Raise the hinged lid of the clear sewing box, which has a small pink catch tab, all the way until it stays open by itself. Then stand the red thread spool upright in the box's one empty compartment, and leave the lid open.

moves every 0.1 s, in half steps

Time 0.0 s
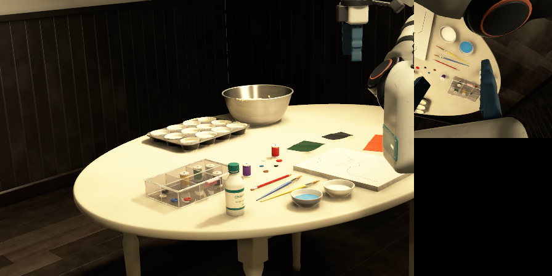C516 R583558600500600500498500400096e635531630

R498500496
R496500497500502500500
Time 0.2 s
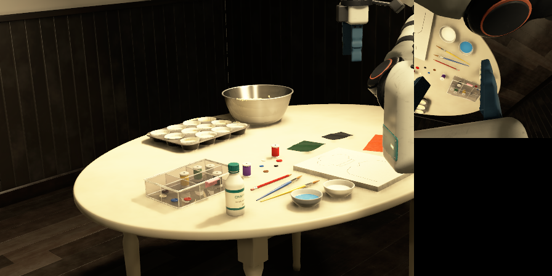C516 R583558600500600500498500400096e635531630

R493498499500506500500
R484494500497516499500
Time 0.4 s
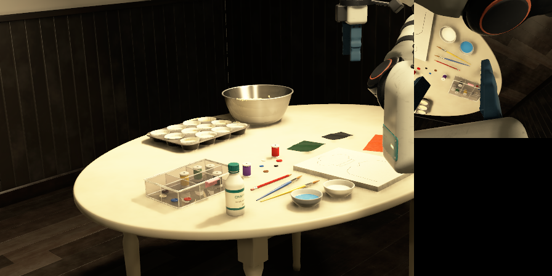C516 R582558600500600499494499400096e635530631

R475492500495526498500
R466492501493538499500
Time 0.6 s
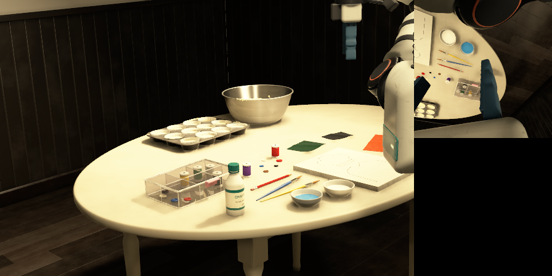C516 R579557601500600497482497402096e633529631

R455490505492548498500
R447490507491558496500
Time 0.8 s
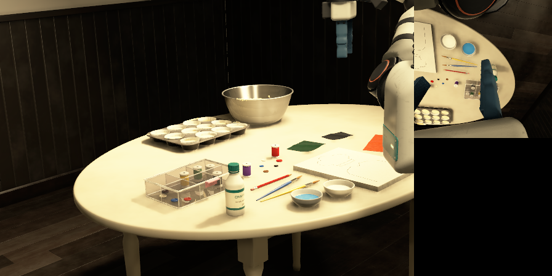C516 R576556601501600494468495405096e630527631

R437492510491568496500
R427496513490578494500
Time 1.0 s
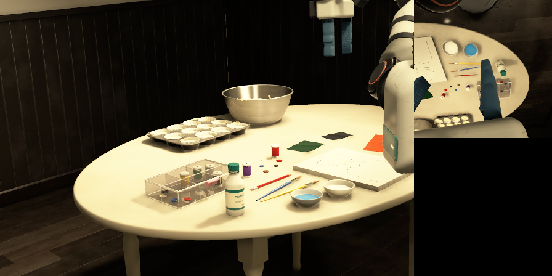C516 R567555603501599489438492422096e625525631

R421500518489586492500
R415506524490592490500
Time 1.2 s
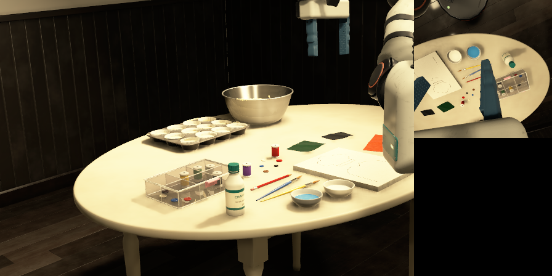C516 R558555605500599485415492447096e619523632

R410512531491598487500
R407522538494604485500
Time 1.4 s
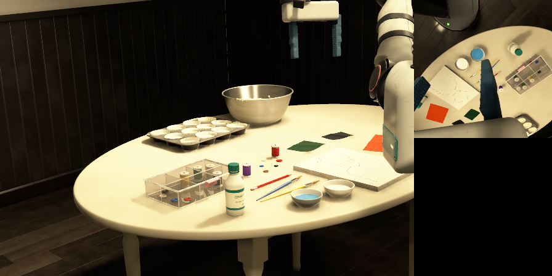C516 R548557609500598482401497483096e612522632

R407530542496608484500
R408540549496612484500
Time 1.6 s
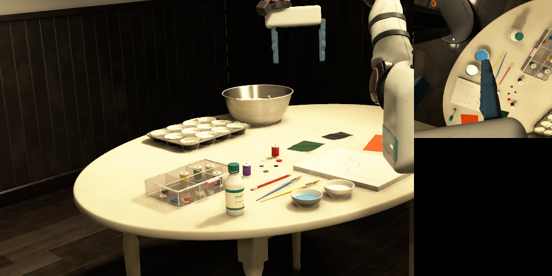C516 R538561614499598480403504525096e605521633

R414548555498612483500
R420554562500612484500
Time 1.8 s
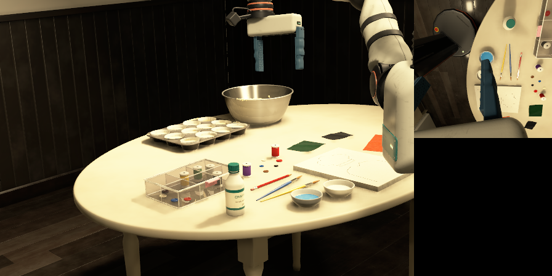C516 R531565619499598480417510555096e597522634

R427560566503610485500
R436564565505606484500
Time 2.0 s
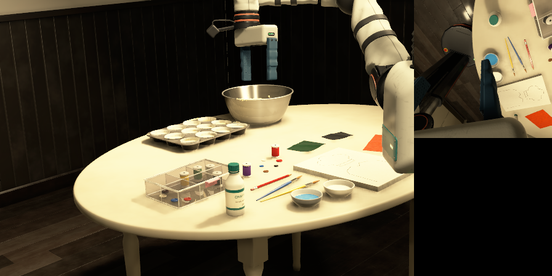C516 R521573628498598482458515589096e590524634

R445566567508600486500
R454566566510594490500
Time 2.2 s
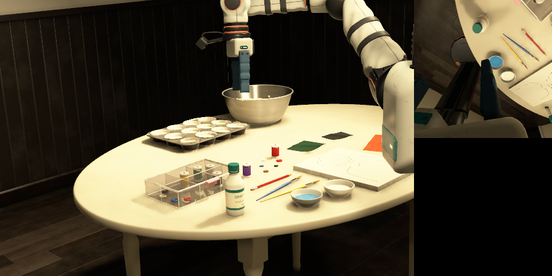C516 R515581636498599486495514599096e583527635

R464562563511586491500
R473558558510578492500
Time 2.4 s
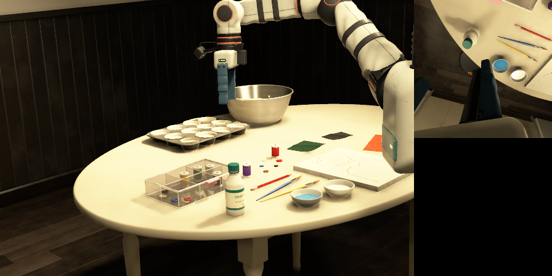C516 R511588643499600490527510596096e578530635

R481552552511570494500
R487544546511560496500
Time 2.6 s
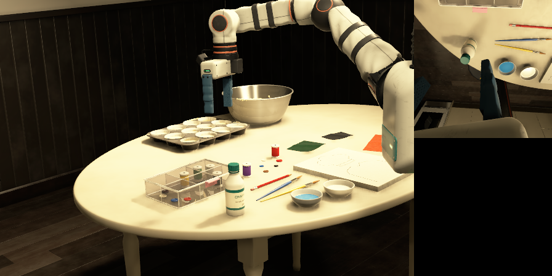C516 R509594649500600494552505586096e574533636

R492536539511548499500
R494528531509536500500
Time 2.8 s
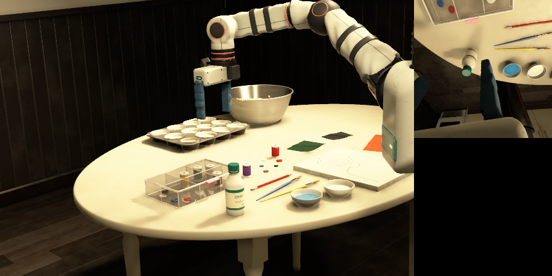C516 R508597652500600497563502578096e572536636

R498518522507524501500
R499508510504514500500
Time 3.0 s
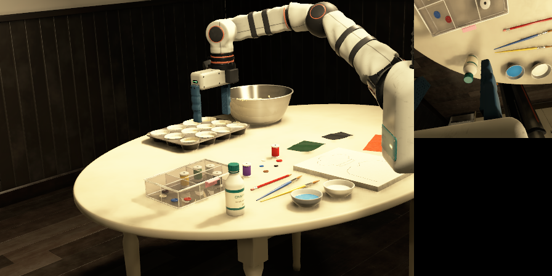C516 R508600655500600499572500570096e571537636

R501502502
R502498499501500502500
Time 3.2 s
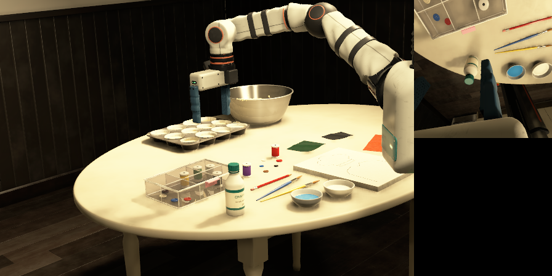C516 R507600655501600500573500569096e571538636

hold
R503498496
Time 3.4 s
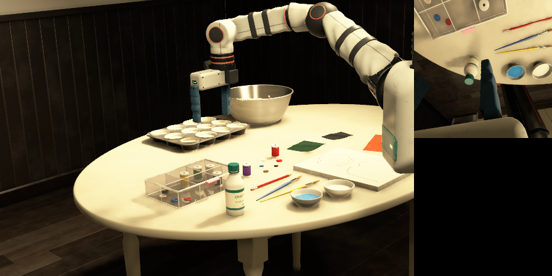C516 R508600656500600500573500569096e571537636

hold
R501504497
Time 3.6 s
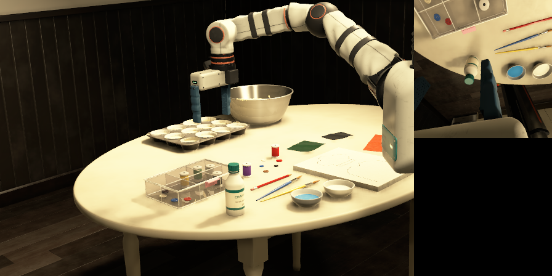C516 R507600655500600500572500569096e571537636

R502516499e498520501
R502528499e500534500
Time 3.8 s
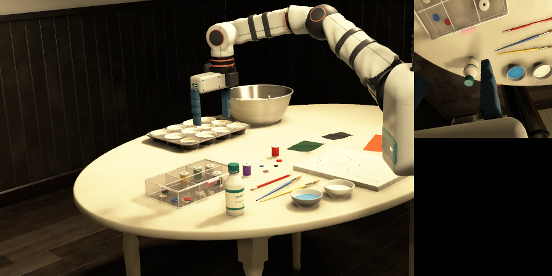C516 R508603655500600500572500569096e571539637

R502538499e500542500
R501546497e499544503
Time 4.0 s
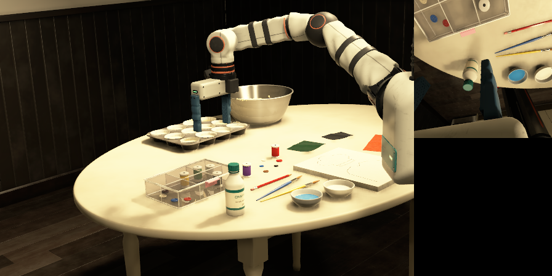C516 R507607656500600500572500569096e571543637

R503550496e499546503
R501544497e498544501
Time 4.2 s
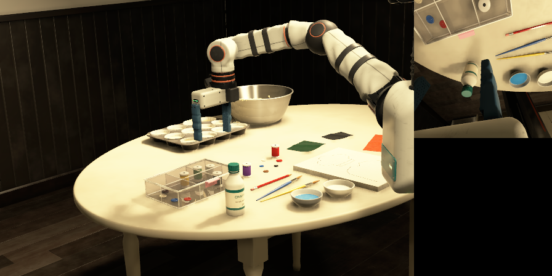C516 R508612655500600500572500569096e571548637

R502538499e498542501
R502538499e500542500
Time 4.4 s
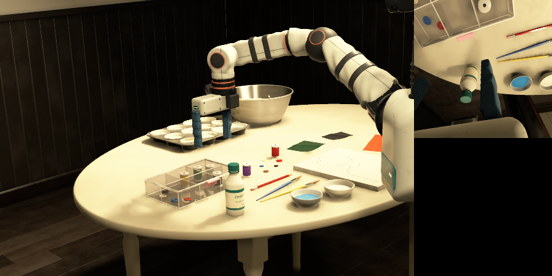C516 R507618655500600500572500569096e571553637

R503540496e500542500
R501538497e500542500
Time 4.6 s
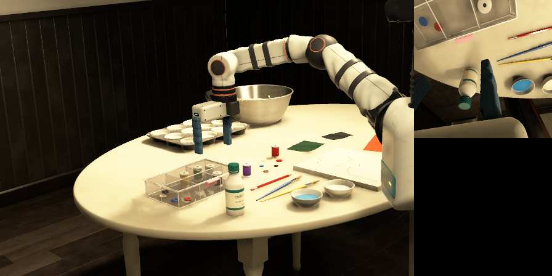C516 R508622655500600500572500569096e571557637

R502538499e500542500
R502538499e500542500
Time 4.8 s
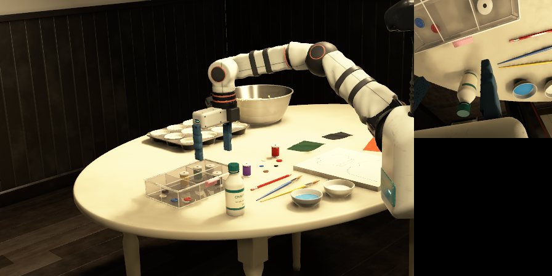C516 R508627655500600500572500569096e571562637

R501538497e500542500
R503538496e500542500
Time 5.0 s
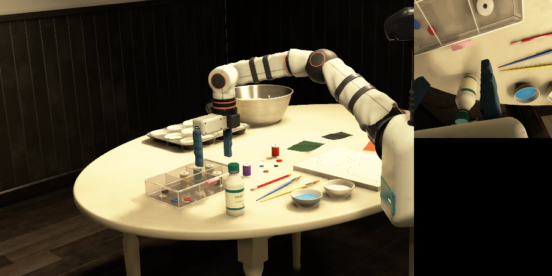C516 R507630655500600500572500569096e571566637

R504540498e500544500
R502540499e500544500
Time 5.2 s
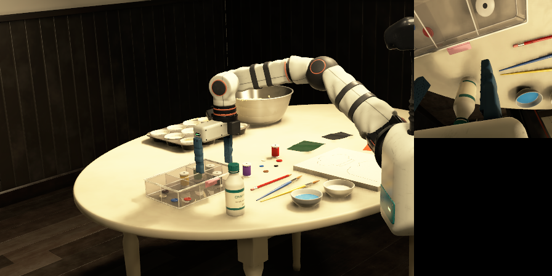C516 R508636655500600500572500569096e571571637

R502532499e499542498
R501520497e499532498
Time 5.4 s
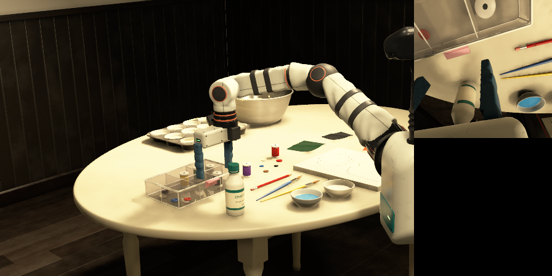C516 R508639655500600500572500569096e571576637

R501508497
hold
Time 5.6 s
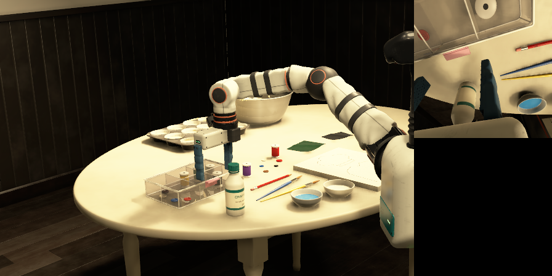C516 R507640655500600500572500569096e571577636

hold
hold
hold
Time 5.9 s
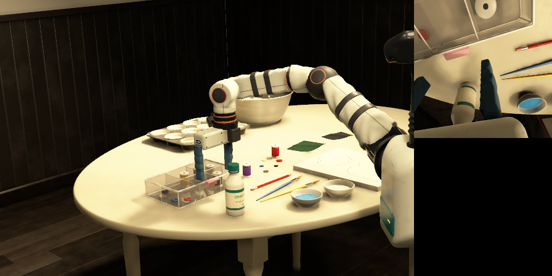C516 R507640655500600500572500569096e571577636

R492508502500500500470
R482518505500500500464
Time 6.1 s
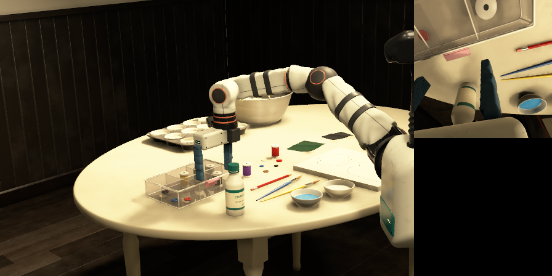C516 R507640656500600500572500569096e570578636

R483532502
R492542498500500500460
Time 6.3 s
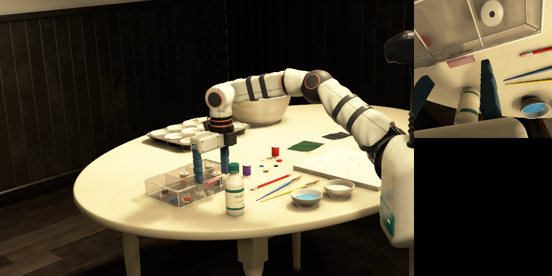C516 R505644656500600500572500569075e567580636

R494546494501500502478
R493544495501500502495
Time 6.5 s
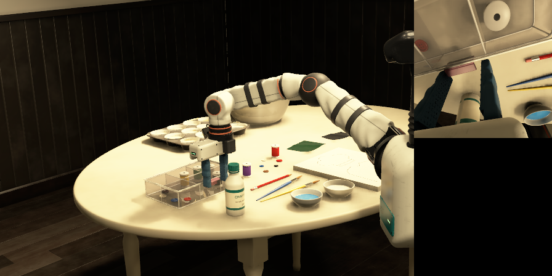C516 R504649656500600500573500569054e566582636

R493530495
R494514494500500500492
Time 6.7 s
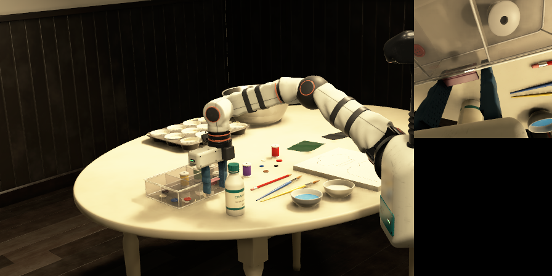C516 R503653656500600500573500569050e565583635

R499504494
R503488496
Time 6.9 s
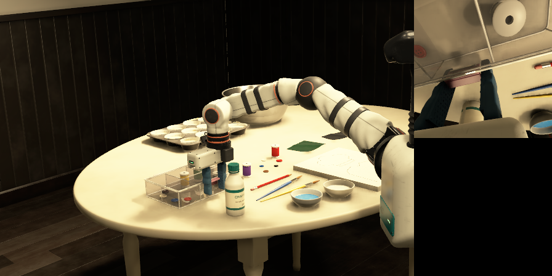C516 R502653655500600500573500569043e564583635

R503424494
R507364492
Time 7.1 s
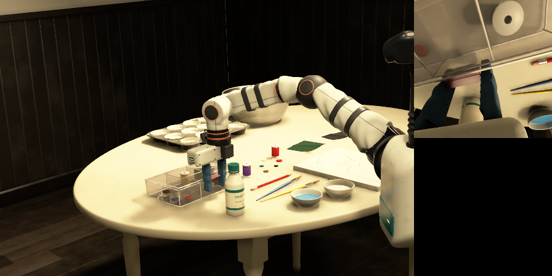C516 R502647655501600500573500569044e565581635

R509394491
R506460494
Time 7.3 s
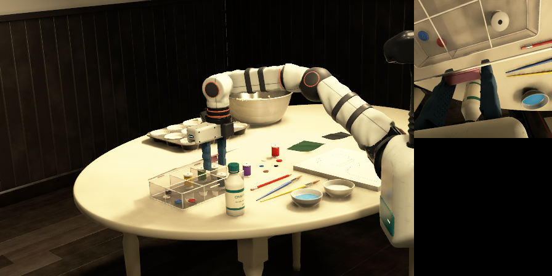C516 R504634654500600500573500569043e567577633

hold
hold
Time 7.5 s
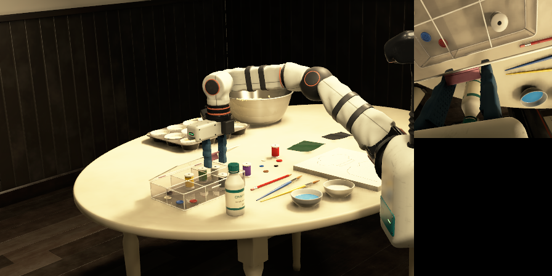C516 R503634654500600500573500569044e567577633

hold
R481482520513500511500
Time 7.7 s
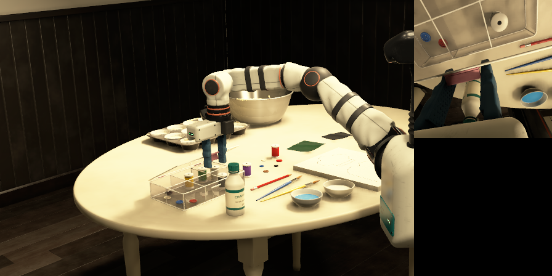C516 R503634654500600500573500569044e567577633

R464464538524500523500
R464460538529500527500
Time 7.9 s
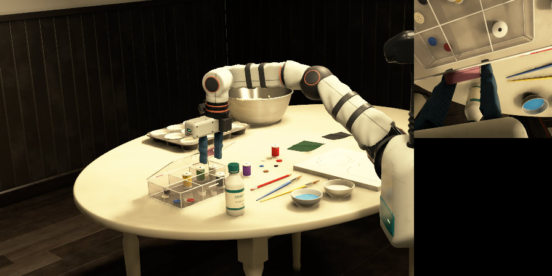C516 R499630658492599508572500569044e567576632

R473466529528500526512
R485478515518500515500
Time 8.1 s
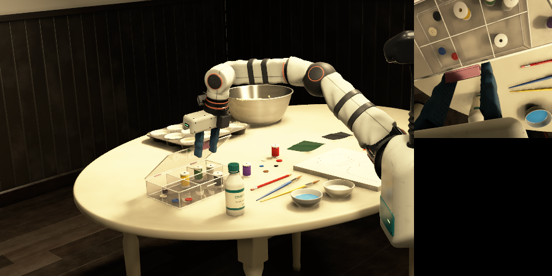C516 R496627662483597518573500569044e569573632

hold
hold
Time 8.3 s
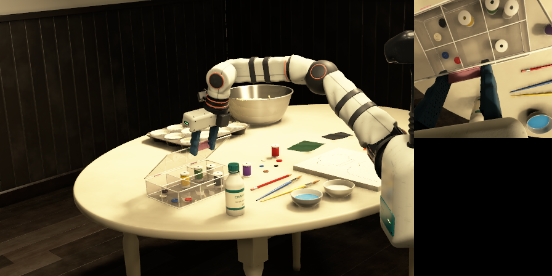C516 R495626662481596521573500569056e570573632

R498498501502500504500
R486488517507500508500
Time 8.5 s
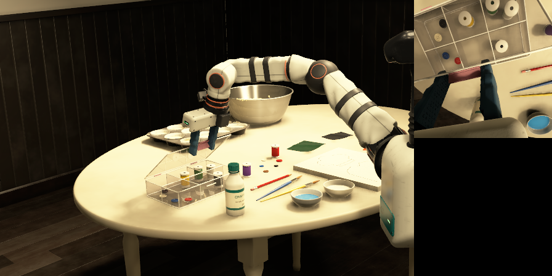C516 R495626663479596521573500569056e570573632

R474478535512500509500
R465476544513500511500
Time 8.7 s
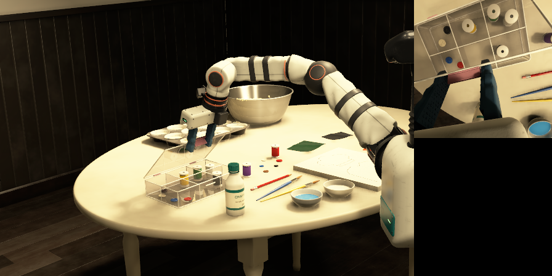C516 R493624665477594524573500569056e569574632

R463474545515500515500
R460472547520500519500
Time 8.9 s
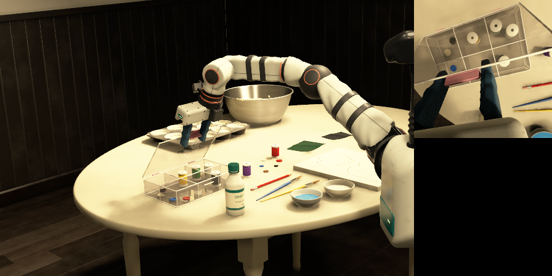C516 R488621672471591530573500569056e566576631

R455472550527500524500
R452480549528500526500
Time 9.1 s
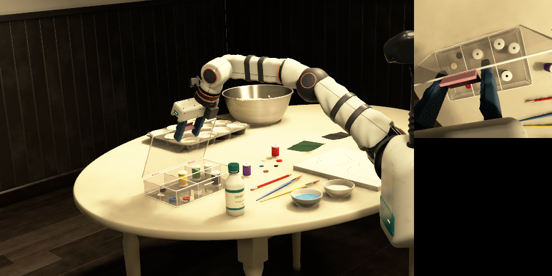C516 R483618677464585538573500569056e564577631

R454488548529498527500
R456496545529498527500
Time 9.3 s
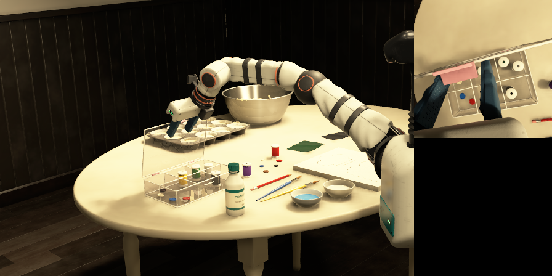C516 R477617683456577546573500569056e563579631

R460502543529500527500
R464506538529500527500
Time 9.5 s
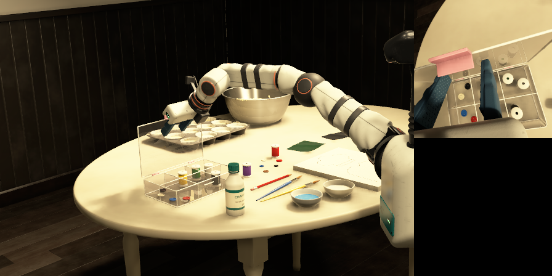C516 R473617688449567554573500569056e562581632

R471510530527500524500
R485506515518498515500
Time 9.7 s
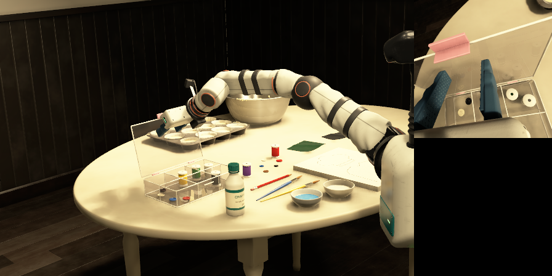C516 R469618692444557560573500568056e561583632

R496500502
hold
